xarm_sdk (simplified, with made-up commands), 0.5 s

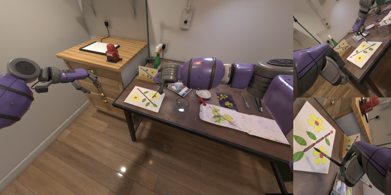R 618 -257 109, 18 -48 -86, 90 43 -5, 0, tips 18 37 106, 19 54 107, 6 45 63, -10 43 56. L 619 131 189, 13 -25 -96, -45 85 -28, 32, tips 15 -23 124, 21 -70 126, 4 -70 125, -13 -71 122. Base. Camera 176 -22 523, 66 -19 -72, -28 -96 0
right.set_servo_cartesian([617.8, -256.7, 108.5, -176.6, 30.6, 117.0])
right.set_gripper_position(0)
right.move_thumb(18.1, 37.3, 106.2)
right.move_index(19.0, 54.0, 107.4)
right.move_middle(6.4, 44.5, 63.0)
right.move_ring(-10.0, 42.7, 55.8)
left.set_servo_cartesian([619.0, 131.4, 189.4, -163.6, -0.1, -152.0])
left.set_gripper_position(281)
left.move_thumb(14.9, -23.4, 124.4)
left.move_index(21.3, -70.3, 125.7)
left.move_middle(4.0, -70.1, 125.2)
left.move_ring(-12.6, -70.8, 121.6)
base.move(0.0, 0.0, 0.0)

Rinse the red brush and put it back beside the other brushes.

right.set_servo_cartesian([567.8, -303.6, 182.4, -158.6, 42.4, 124.1])
right.move_thumb(18.9, 48.4, 101.1)
right.move_index(21.9, 40.7, 97.2)
right.move_middle(6.4, 44.6, 63.0)
right.move_ring(-10.0, 42.8, 55.7)
left.set_servo_cartesian([618.9, 131.4, 189.5, -163.6, -0.1, -151.9])
left.move_thumb(15.0, -23.7, 124.4)
left.move_middle(4.0, -70.2, 125.2)
left.move_ring(-12.7, -70.7, 121.5)
